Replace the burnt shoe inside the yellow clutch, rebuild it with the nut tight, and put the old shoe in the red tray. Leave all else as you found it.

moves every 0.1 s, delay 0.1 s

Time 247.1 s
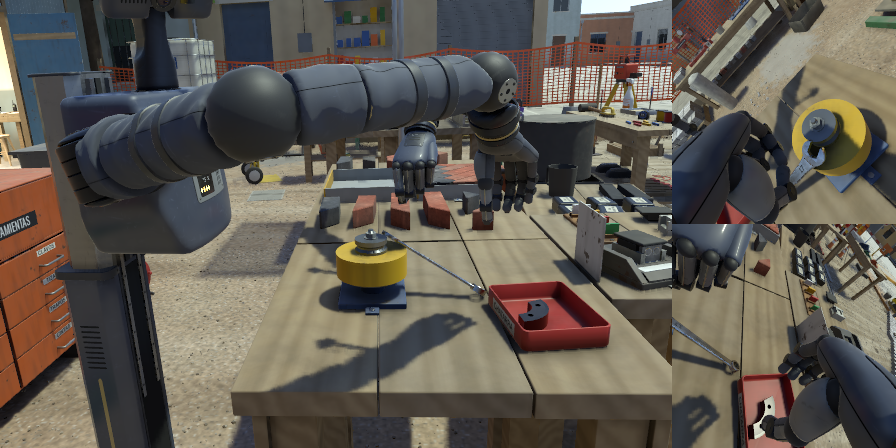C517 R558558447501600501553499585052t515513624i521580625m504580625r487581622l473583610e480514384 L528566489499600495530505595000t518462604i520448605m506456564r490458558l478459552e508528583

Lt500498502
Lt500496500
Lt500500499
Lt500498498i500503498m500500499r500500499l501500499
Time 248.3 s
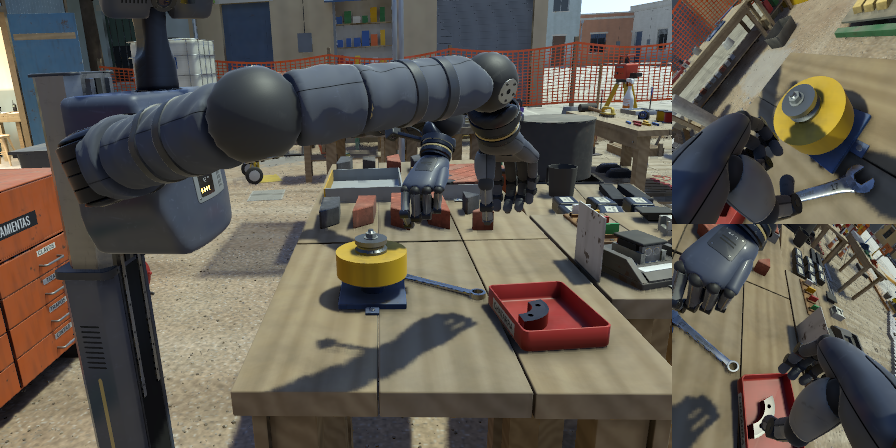C517 R558559447501600501553499585052t515513624i521580625m504580625r487581622l473583610e480514384 L536580489497600496554505584015t517474606i517431607m506457574r490460566l479461559e511537575

L509519496500511500500e505506482
L505514499500505499500
L502506500
hold
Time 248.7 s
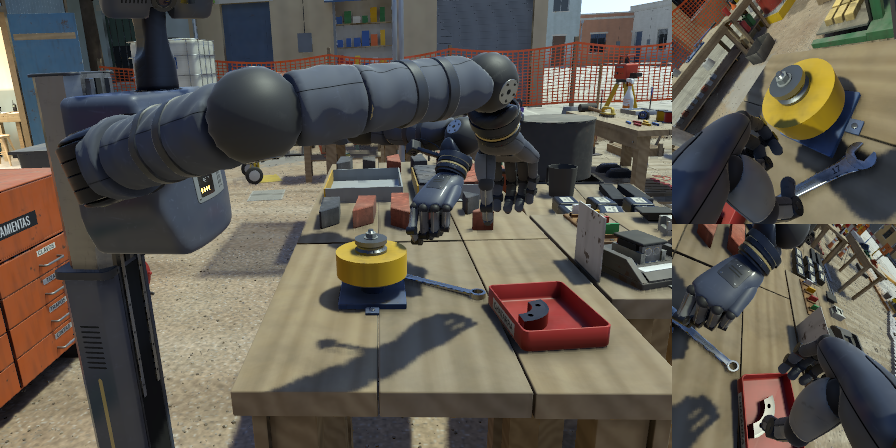C517 R558559447501600501553499585052t515513624i521580625m504580625r487581622l473583610e480514384 L538586488497600496563505578016t518475606i517431607m506457574r490460566l479461559e513538571

L499500500500500500500
hold
L500505500
L500515500
L500522500
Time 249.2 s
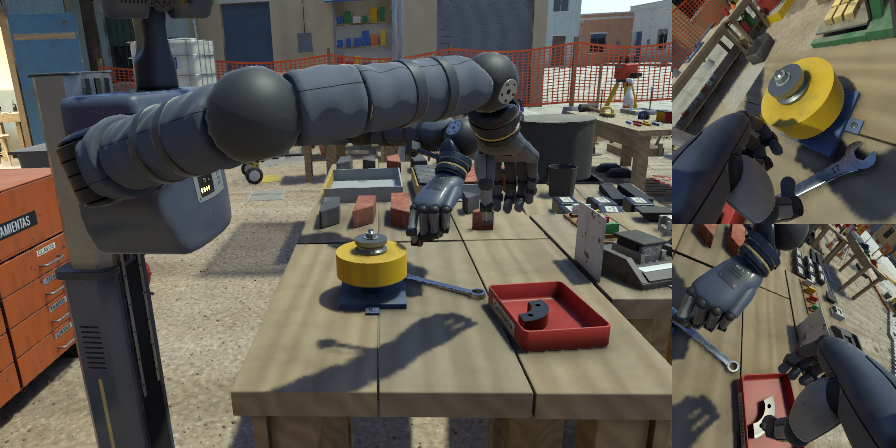C517 R558558447501600501553498585052t515513624i521580625m504580625r487581622l473583610e480514384 L538588488497600496563505578016t518475606i517431607m506457574r490460566l479461559e513540570

L500525500500501500500
L500523500
L500519501
L500515501
